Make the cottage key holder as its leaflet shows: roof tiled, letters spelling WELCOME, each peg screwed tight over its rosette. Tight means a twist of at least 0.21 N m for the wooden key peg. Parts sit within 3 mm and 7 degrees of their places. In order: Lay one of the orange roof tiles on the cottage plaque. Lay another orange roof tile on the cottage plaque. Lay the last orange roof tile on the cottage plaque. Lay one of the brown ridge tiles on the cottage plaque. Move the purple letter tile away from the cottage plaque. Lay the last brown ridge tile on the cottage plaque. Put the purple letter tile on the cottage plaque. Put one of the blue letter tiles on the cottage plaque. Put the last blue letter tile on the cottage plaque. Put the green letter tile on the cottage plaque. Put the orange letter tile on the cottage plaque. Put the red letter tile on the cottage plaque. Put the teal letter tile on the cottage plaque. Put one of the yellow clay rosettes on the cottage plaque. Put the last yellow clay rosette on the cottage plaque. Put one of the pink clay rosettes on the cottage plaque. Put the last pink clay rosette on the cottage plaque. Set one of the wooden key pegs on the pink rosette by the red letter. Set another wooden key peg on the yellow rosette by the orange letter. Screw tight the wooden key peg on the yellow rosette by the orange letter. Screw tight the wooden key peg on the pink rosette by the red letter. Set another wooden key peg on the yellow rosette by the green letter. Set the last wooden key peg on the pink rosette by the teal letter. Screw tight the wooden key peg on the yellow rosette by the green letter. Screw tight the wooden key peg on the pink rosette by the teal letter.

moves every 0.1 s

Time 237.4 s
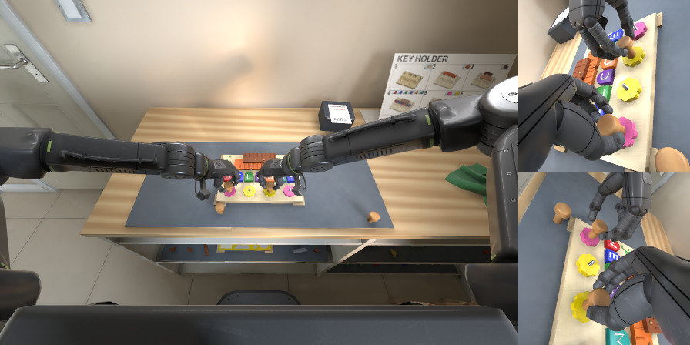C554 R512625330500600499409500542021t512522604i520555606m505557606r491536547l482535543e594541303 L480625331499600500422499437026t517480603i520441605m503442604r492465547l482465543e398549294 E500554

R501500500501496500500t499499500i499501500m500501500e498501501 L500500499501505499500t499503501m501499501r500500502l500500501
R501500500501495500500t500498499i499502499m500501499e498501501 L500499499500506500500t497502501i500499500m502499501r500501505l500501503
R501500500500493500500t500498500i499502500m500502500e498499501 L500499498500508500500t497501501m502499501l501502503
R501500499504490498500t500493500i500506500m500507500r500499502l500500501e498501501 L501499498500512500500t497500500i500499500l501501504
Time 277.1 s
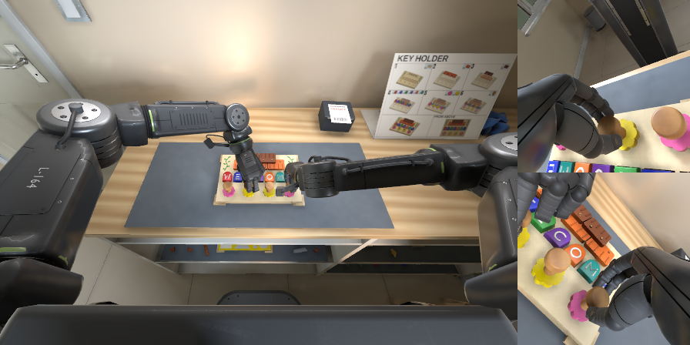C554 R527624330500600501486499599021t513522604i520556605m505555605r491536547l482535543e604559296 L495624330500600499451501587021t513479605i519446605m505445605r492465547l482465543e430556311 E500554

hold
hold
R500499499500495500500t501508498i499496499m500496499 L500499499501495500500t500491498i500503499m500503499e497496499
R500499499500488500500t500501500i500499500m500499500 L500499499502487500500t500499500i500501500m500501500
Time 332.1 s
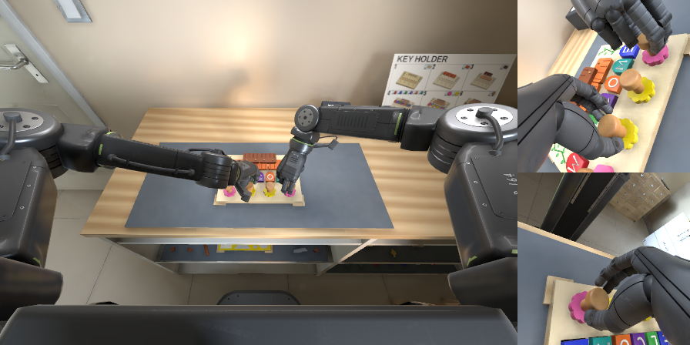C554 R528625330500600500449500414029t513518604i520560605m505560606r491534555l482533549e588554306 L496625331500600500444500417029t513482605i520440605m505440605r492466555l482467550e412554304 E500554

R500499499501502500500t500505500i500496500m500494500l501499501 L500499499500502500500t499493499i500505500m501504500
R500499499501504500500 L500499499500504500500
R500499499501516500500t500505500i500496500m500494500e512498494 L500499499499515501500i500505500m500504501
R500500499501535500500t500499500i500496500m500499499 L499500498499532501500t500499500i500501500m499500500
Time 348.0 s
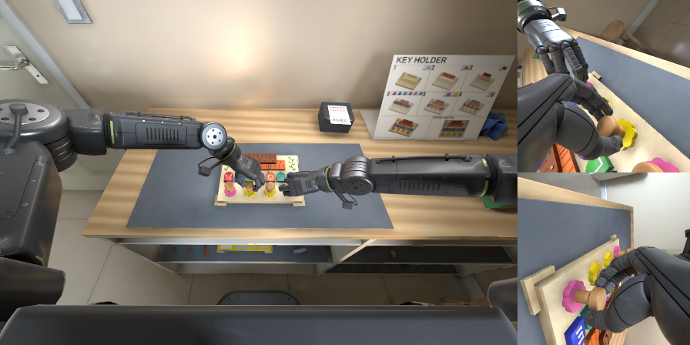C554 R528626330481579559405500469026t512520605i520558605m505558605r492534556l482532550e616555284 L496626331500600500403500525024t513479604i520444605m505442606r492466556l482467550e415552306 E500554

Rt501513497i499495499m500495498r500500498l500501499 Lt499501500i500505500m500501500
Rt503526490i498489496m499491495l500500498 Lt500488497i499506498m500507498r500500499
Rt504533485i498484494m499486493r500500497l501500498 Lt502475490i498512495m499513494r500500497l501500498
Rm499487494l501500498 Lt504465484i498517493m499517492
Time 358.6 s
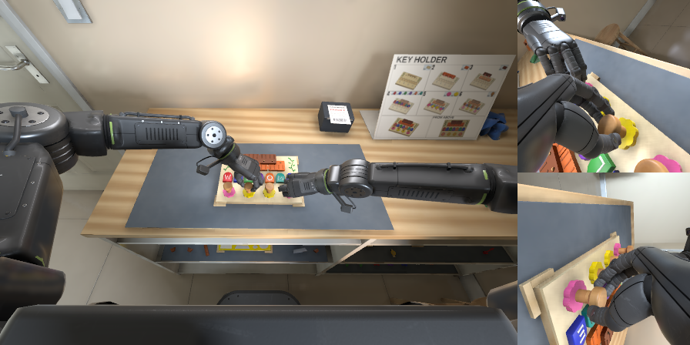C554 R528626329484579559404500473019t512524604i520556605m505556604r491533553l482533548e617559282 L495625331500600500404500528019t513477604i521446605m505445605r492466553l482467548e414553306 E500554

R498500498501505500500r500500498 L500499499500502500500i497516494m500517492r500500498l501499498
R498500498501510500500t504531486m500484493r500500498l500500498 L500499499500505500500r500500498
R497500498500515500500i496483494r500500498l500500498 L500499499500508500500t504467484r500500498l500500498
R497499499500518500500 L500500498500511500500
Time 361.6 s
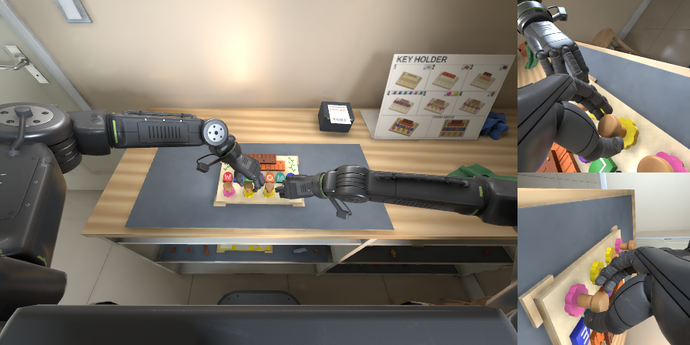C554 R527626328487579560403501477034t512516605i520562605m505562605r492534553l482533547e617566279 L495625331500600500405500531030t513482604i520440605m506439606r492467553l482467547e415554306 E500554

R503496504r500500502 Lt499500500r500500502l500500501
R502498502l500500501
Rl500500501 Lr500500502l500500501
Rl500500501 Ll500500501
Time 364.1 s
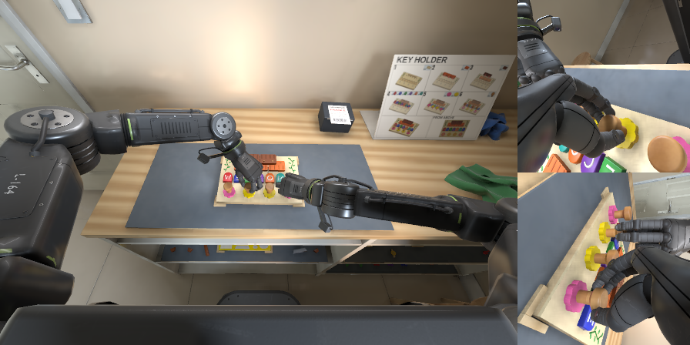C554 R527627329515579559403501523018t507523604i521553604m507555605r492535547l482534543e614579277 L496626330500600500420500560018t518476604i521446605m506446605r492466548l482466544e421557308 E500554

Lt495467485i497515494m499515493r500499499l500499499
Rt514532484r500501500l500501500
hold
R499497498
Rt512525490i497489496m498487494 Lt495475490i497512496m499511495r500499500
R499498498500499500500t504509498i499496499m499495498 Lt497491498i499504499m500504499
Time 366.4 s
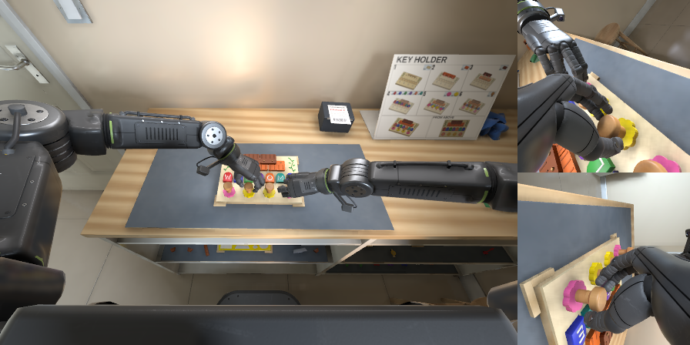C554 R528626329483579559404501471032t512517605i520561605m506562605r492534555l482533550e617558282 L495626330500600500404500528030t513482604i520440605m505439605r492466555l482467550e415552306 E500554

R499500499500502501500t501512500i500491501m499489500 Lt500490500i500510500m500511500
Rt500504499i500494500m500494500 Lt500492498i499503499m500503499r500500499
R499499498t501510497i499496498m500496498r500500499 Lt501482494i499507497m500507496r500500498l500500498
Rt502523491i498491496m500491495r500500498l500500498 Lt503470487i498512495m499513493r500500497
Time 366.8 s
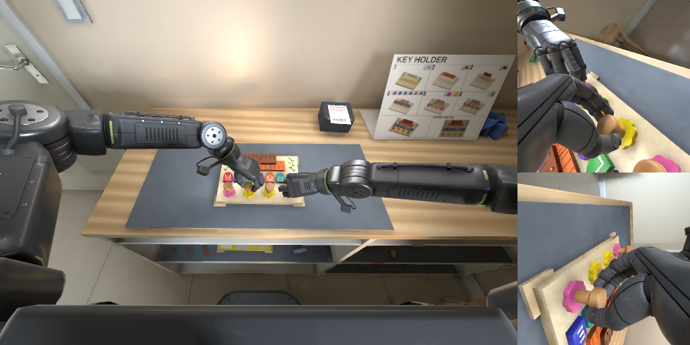C554 R528626329483579559404500473022t513522604i520557605m505556605r492534555l482533550e617559281 L495626330500600500404500528020t513477604i520445604m505443605r492466554l482467549e415552306 E500554

Rt504534485i497485495m499486493r500500497 Lt504468485i498514495m499515493l501500498
Rt504534485i498485495l501500498 Lt503471488i498513496m500514495r500500498l501499498
Ri498484495m499485494r500500498l501501498 L500499499500500500500t503469485i498515495m500516493r500500498
R498498498500502500500r500500498 L500499499500502500500r500500498l500500498
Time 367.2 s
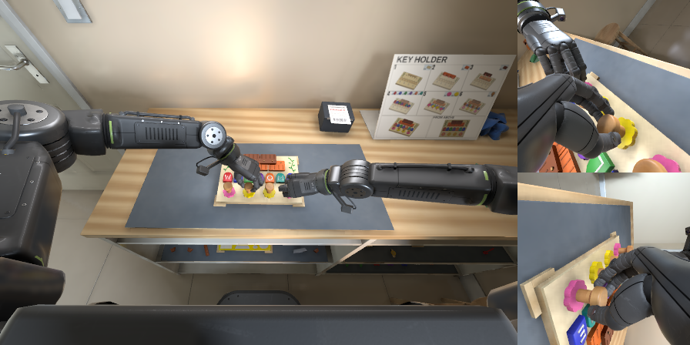C554 R528626329483579559404500473019t512524604i520556605m504556605r492534552l483533547e617559281 L495626330500600500404500528019t513476604i521446604m505444605r492466551l483466547e414552305 E500554

R497499497500507500500r500500498l500500498 L500499499500505500500t503468485r500500498l500500498
R497499497500511500500t505533484r500500498l500500498 L501499499500509500500r500500498
R497499497500515500500 L501499499500512500500
R497498498500517500500r500500498l500501498 L500499499500513500500r500499498l500500498
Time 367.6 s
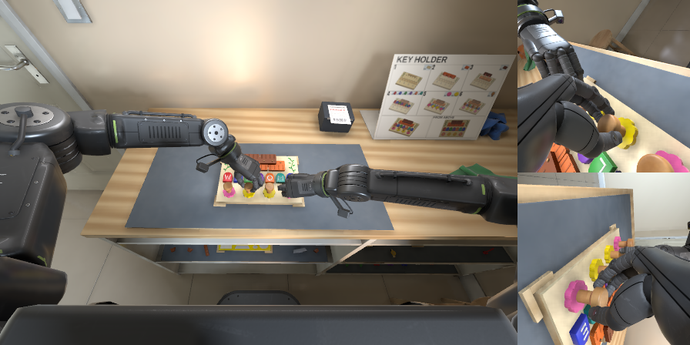C554 R527626329491579560401500484019t510524604i520555605m504555605r492533550l482533545e618565279 L495626330499600500407500537018t515476604i521446605m505445604r492466549l482466545e416554306 E500554

R497498498500519501500 L500499498500514500500
R497498498501519501500t509534484r500501498 L500499498500515500500
R496497499501520501500 L500499498500515500500
R496497499501519500500 L500499498500515500500t499468485m500514494r499499499l500499499
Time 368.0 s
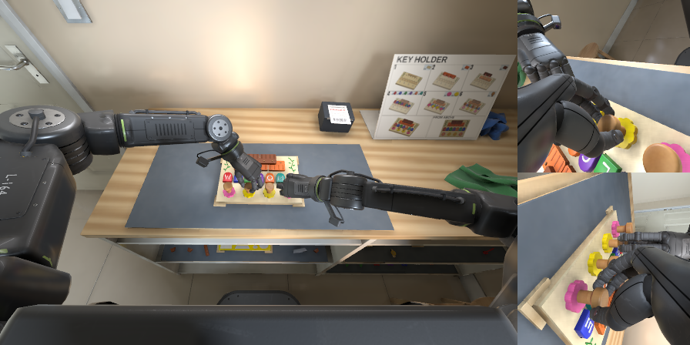C554 R527626329503579561400500505018t508524604i521554605m504555605r492534548l482534543e617572276 L495626330499600500414500551018t517476604i521446604m504445604r492465548l482466543e418555307 E500554

R497497499501520500500 L500499498500515499500
R497496498501517501500t511534483m501485493r499501499l500501499 L500499498500513499500
R497496498501512501500 L500499498500509500500
Lt496469485
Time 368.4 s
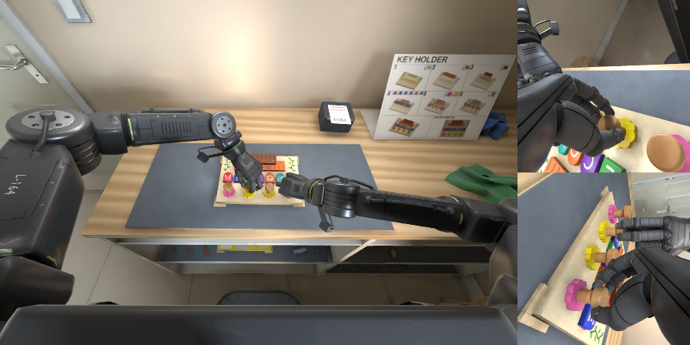C554 R527626329513579560402500522017t508524604i521553604m506555604r491535547l482535543e615578276 L495625330500600500421500562017t518475604i521446604m503446604r491464547l482465543e421557308 E500554

hold
Rt513534483r500501500 Lt494469485r500499500
hold
Rt511528488i497489496m499488495 Lt497475489i498511496m501511495
R499498497500499500500t504511497i499496499m499495499 Lt497490497i499504499m501504499
R499499498500497500500t500499500i500501500m500501500r500499500 L500500498501498499500t500501500i500499500m500499500r500501500
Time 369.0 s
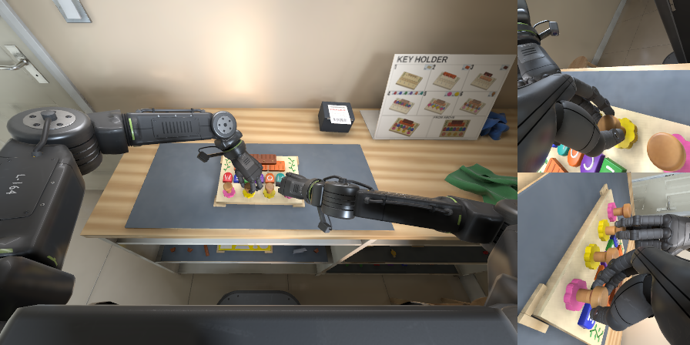C554 R527626329514579560403500522018t508524604i521554605m506555604r491536547l482535542e614579276 L495625330500600500422500562018t519476604i521446605m504446604r491464547l482465543e421557308 E500554

R499499498500496500500t500499500i500501500 L500500499501497499500i500499500
R499499498500495500500t500499500i500502500m501502500 L500500499500496499500t500501500i500498500m500498500
R500499498500493500500t500499500i500502500m500502500 L500500499500494500500t499501500i500497500m500498500
R500500498500489500500t501496500i500505500m500505500r500500501l500500501 L500500499500492500500t499503500i500496500m500496500
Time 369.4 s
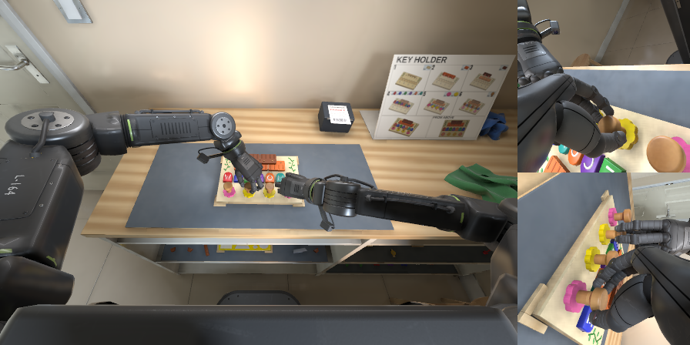C554 R527626329511579560402500518023t507521604i522556605m506558605r492535547l482535542e615577277 L495626330500600500420500560022t519479604i521444605m503444605r492465547l482465543e420557308 E500554

R501500498500481500500t503493499i499507500m499506500r500500503l501498502 L500499499500485500500i500498500m500497500e492495497
R502499498500472500500t504495500i499504500m499504500r500499503l500498504 L499499499500478500500t499502499m500499500
R502498498499464500500t504498500m499500500r500499505l500499503 L499499499500473500500t498502500r500500501l500500501
R503496500500468501500t502501500i499500500l500499505 L499499499500475500500t497501500i500499500m501499500r500501503l500501504
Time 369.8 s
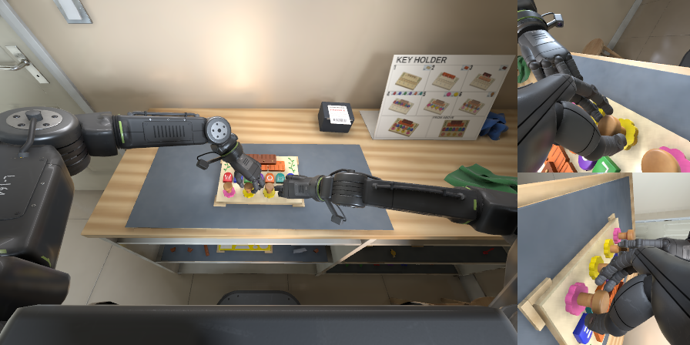C554 R527627328494579561401501489035t511515604i521562605m505563605r492534551l482533546e617569278 L495626330500600500409500541028t518481604i521441605m503441604r492465547l482465543e416555307 E500554

R503496503501479501500 L500499499500483499500t496501501m501499501l500501503
R503497503501491501500r500500502 Li499498501m501499501r500501505l501502503
Rr500500502 Lt498500500l501501504
R500499499 Lr500500504
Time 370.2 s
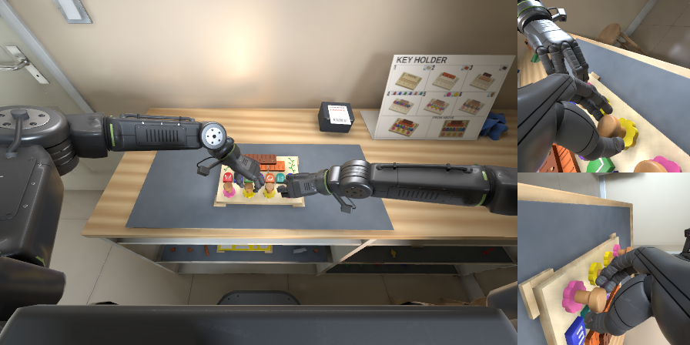C554 R527626329482579559404500471033t512516604i520562605m505562605r492534554l482532550e617560281 L496626330500600500404500527030t514482605i520439605m505440605r492466553l482468547e414554305 E500554

Rr500500501 Lm501500500r500500502
Lt499500500r500500502l500500501
hold
Rt501504500i500496500m500496500 L499499499t499495500i500506500m500505500
R499499499500502500500t501510500i500490500m500490500 L499499499500501501500t500490500
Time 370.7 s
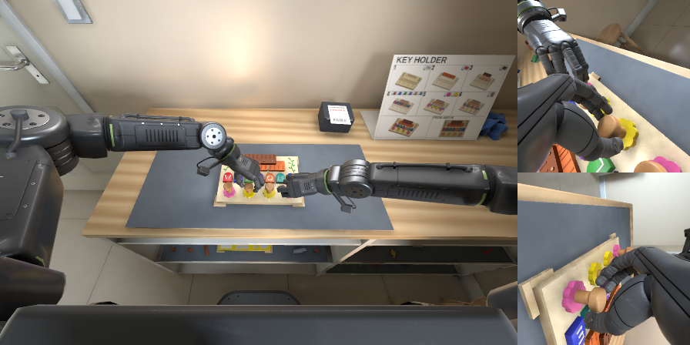C554 R527626329482579559404500471031t512517604i520561605m505561605r492534555l482532550e617560281 L495626330501600500404501527028t513481604i520441606m505441605r492466555l482468550e414554305 E500554

Rt500511500i500489500m500490500 L498499499t500495500i500506500m500506500
Rt500502500i499500500m501500500 Lt500501500i500506500m500501500e503496502
R500500499t501514496i499496498m500497498r500500499l500501499 Lt501488497i499507498m500507497r500500499
Rt503527489i498489495m499491494r500500497l501500498 Lt502475491i498512495m499513494r500500497l500499498
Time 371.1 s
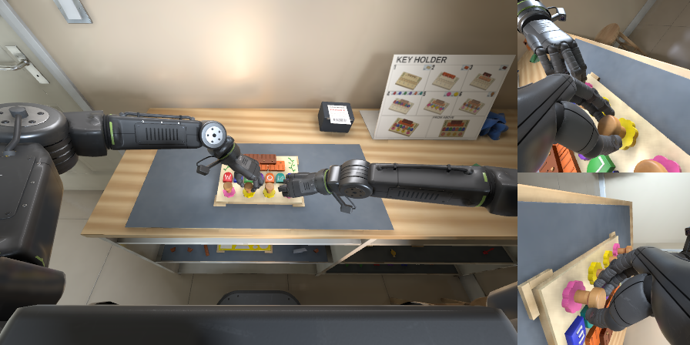C554 R527626329483579559404500473022t512522604i520557605m506556605r492534555l482533549e617560281 L495625330500600500404500528022t513479605i520445606m505443606r492466555l482468550e414553306 E500554

Rt504531486i498485494m499486493l501500498 Lt504465484i497517493m499518492l501500498
Ri498485495l501500498 Lm499517492l501500498
R498499498500503499500t505531486i498482494m500484493r500500498l501500498 L500499500500502500500i498518493m499518492r500500498l501500498
R497499497499508499500r500500498 L500499500500505500500r500500498
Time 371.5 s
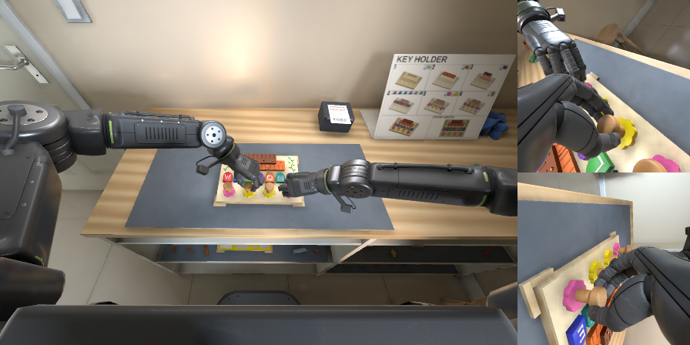C554 R528626329484579559404500474019t512524604i521556605m505555604r492534552l483533547e617561281 L495625330500600500404500528019t513476604i519445605m504444605r492466552l483467547e414552306 E500554

R497499497499513500500r500500498l500500498 L500499500500509500500r500500498l500500498
R497500497500518500500t505532485i496484495m499485494r500500498l500500498 L500499499501512500500
R497499498501520500500 L500499499501514500500r500500498l500500498
R497499498501522500500 L500499499500514500500
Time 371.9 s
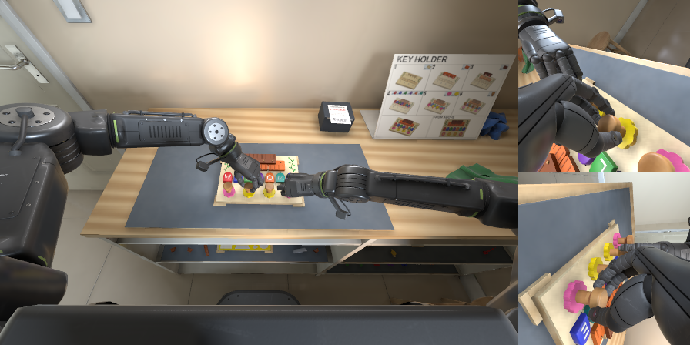C554 R527626329494579560401501490019t509523604i520555605m505555604r492533549l483533545e617568278 L495625330499600500408499539018t515476604i521446605m502446605r492466550l482467545e416554306 E500554

R497498499501522500500t509533485r500501498l500501499 L499499499500515500500
R497498500501523500500 L500500499500515500500t500468484r500499498l500499499
R497498500501523500500 L500500499500515500500t499470486i497516494m503515493
R497498500501523501500 L500499499500515500500t496476490i497514495m503512495
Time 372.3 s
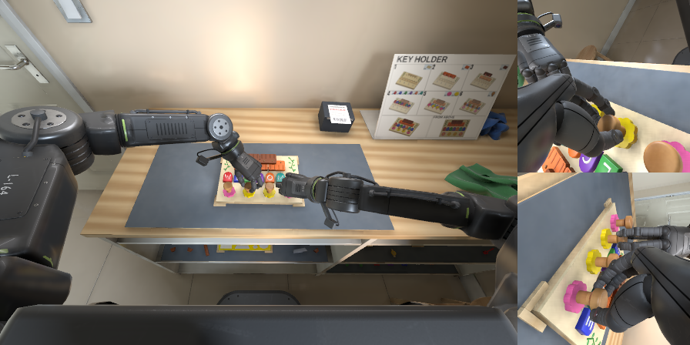C554 R527626329509579560401501514019t508523604i520554605m505555604r492534548l482534544e615576277 L495625331500600500416500554017t517475604i521446605m502446605r492465548l482466544e419556307 E500554

R498497500501520501500t512534484i498486495r499501499l500501499 L499499498500513500500t496473488i497516494m502513494r500499499l500499499
L499499498t495469485i496517493m501514493
R498497498501507500500 Lt494468485i497518493m500515493
Li497518493r499499499
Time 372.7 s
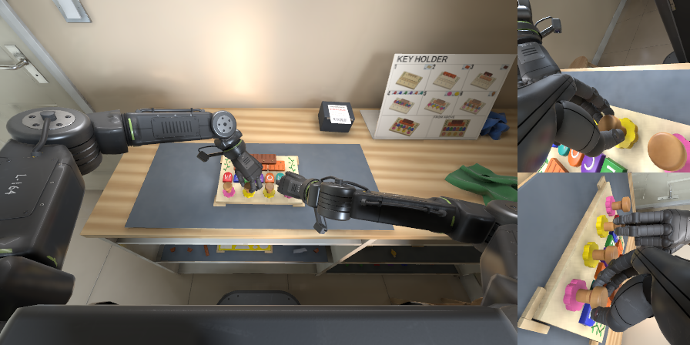C554 R527626329519579558405500530017t508524604i521554605m505554604r491535547l482535543e612581277 L495625330500600500422500563017t518476604i520446605m504446605r492465547l482465543e421557308 E500554

Rt513532484i497485494r500501500
Lt493468484
Rt512526489i497488495m500488495 Lt496473489i498514495m501513494
R499498497500499500500t504511498i498495499m500496499 Lt497489497i499506498m501505498
R499499498t499500500i499500500m500501500r500499500 L499500499500499500500t500501500i500499500m500499500
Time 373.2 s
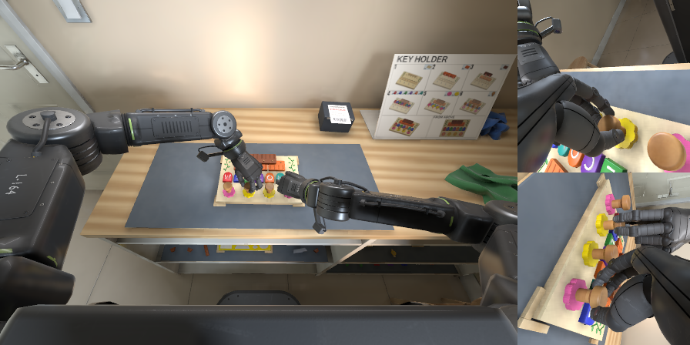C554 R527626329519579558405500531018t508524604i522554605m505554605r491536547l482535543e612581277 L495625330500600500422500563018t518476604i520446605m503446605r491464547l482465543e421557308 E500554

R499499499497499501500t500499500i499501500m500501500 L499500499t500501500i500499500
R499499500494501502500t500499500i500502500m500502500 L499500499500501500500t499501500i500499500m500498500
R500499501486501504500t501498500i500502500m500502500e502486508 Lt499502500i500498500m500498500
R501498502479501507500t501495500i500505500m500505500r500500501l500500501 Lt499505500i500495500m500495500r500501501l500500501
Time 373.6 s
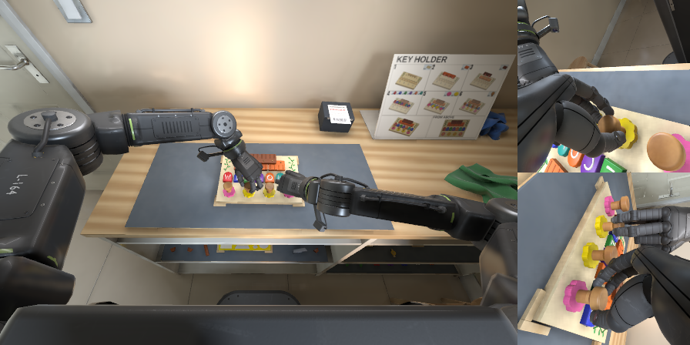C554 R527626330518583553405500531023t507521604i522557605m505557605r492535547l482535543e612580279 L495625331500600500422500563023t518478604i520444605m503443605r491464547l482465543e421557308 E500554

R502498504471501509500t504491500i499508500m500507500r500500503l500500502 Lt496509500i500492500m501492500r500501503l500501503
R502497505465501511500t504494500i499505500m500505500r500499503l500499502 L500498499t496506500i500494500m502494500r501503504l501502503
R501493505464501512500t504498500r500499505l501498504 L500491499t496503500m502497500r500501505l501501504e499493500
R500489505466500512500i499500500l500499503 L498481498e497487500
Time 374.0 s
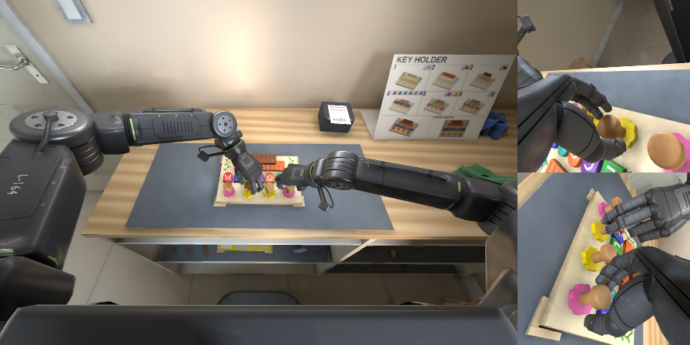C554 R528627330508597521405501531037t511514604i521563605m505563605r492534551l482533545e613572283 L495625331500600500423500563037t514485604i520436605m505436605r492466551l482467546e421557308 E500554

R500483503475500509500r500500503l500500503 L486474496500496500500r500501503l500500502
R500479501r500500502l500500502 L471470494500492500500r500500502
R506475496r500500502 L451470490500486500500r500500502l500500501
R513472492l500500501 L437470487500482500500l500500501
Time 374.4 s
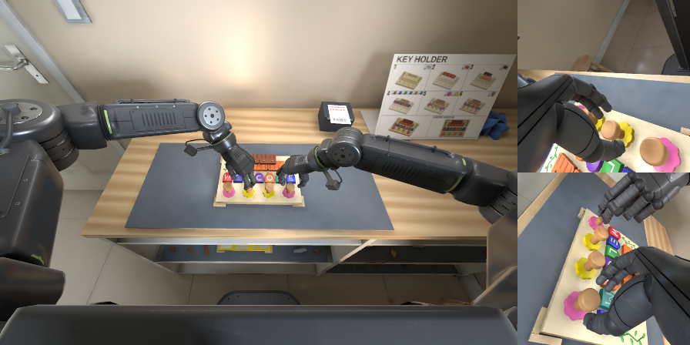C554 R528621330500600500405500531036t512515604i520563605m505563605r492534554l482533549e612568285 L488616329500600500418499558037t513486604i520436605m505436605r492467554l482467548e412551304 E500554

R526471488r500500501l500500501 L428470486500480500500r500500501l500500501
R536470484 L426471485500479500500r500500501l500500501e440483445
R543471482 L433472487499481500500e450485447
R546471481 L444473488499484500500l501500501
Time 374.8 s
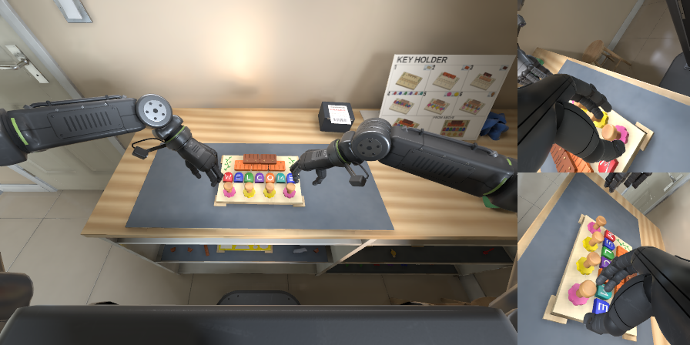C554 R538611326500600500405500531036t512515604i520563605m505563605r492534555l482533550e620563276 L465607325500600501407500538037t513486604i520436605m505436605r492466555l482467549e392546287 E500554

R541472483 L463480492499489500500
R533473486
R521480491
L498498500
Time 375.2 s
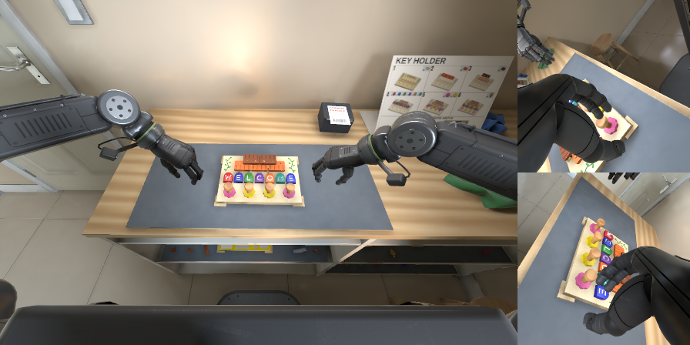C554 R549603322500600500405500531036t512515604i520563605m505563605r492534555l482533550e626557266 L456603324500600500404500529037t513486604i520436605m505436605r492466556l482467550e386545279 E500554

hold
hold
hold
hold
hold
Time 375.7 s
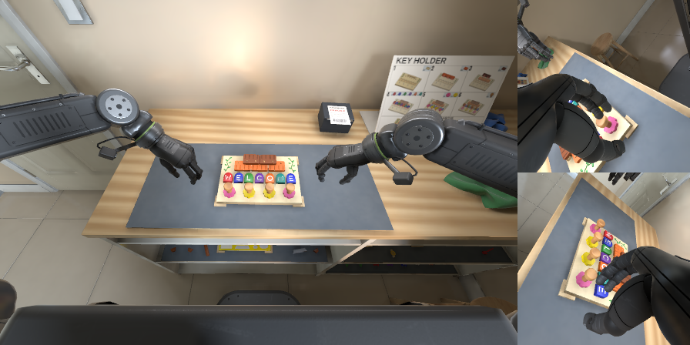C554 R550602321501600500405501531036t512515604i520563605m505563605r492534555l482533550e627557265 L456602324500600500404500529037t513486604i520436605m505436605r492466556l482467550e385545279 E500554

R501500499
R501499500 L501500499
hold
R501499499
hold
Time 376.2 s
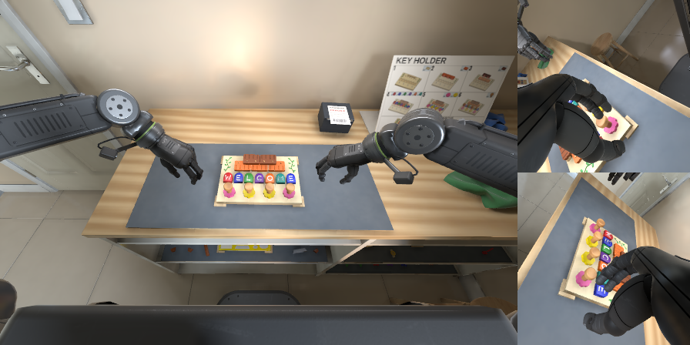C554 R551602321501600500405501531036t512515604i520563605m505563605r492534555l482533550e627557265 L456603324500600500404500529037t513486604i520436605m505436605r492466556l482467550e386545279 E500554

hold
hold
hold
hold
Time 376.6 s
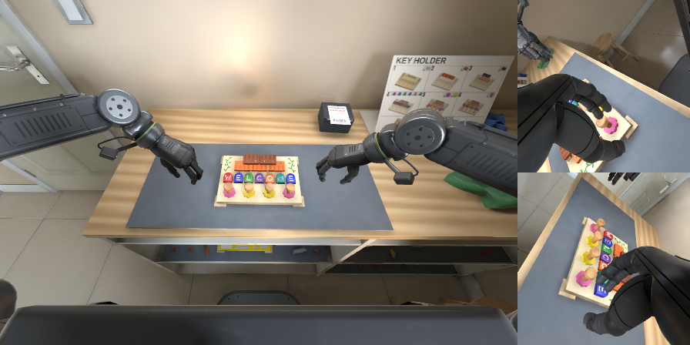C554 R551602321501600500405501531036t512515604i520563605m505563605r492534555l482533550e627557265 L456603324500600500404500529037t513486604i520436605m505436605r492466556l482467550e386545279 E500554

hold
hold
hold
hold
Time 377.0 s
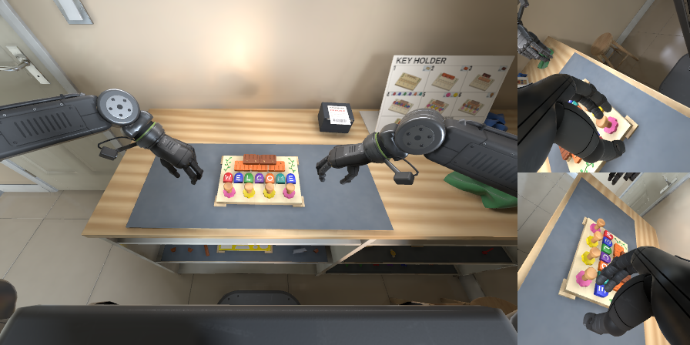C554 R551602321501600500405501531036t512515604i520563605m505563605r492534555l482533550e627557265 L456603324500600500404500529037t513486604i520436605m505436605r492466556l482467550e386545279 E500554

done
